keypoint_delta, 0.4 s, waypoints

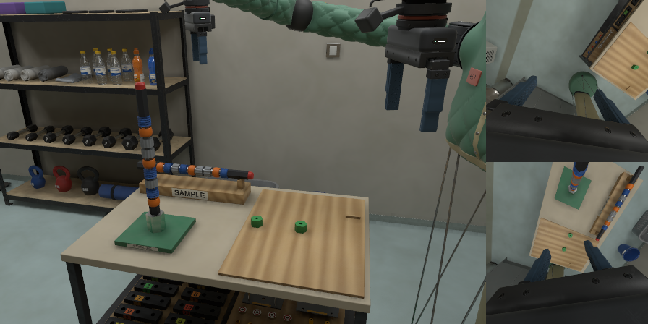R -124 148 1156, 0 100 0, -34 0 94, 65. L 245 160 589, 0 100 0, -7 0 100, 110. Base. Camera 1503, -1 37 93, 100 2 0

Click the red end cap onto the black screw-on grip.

done
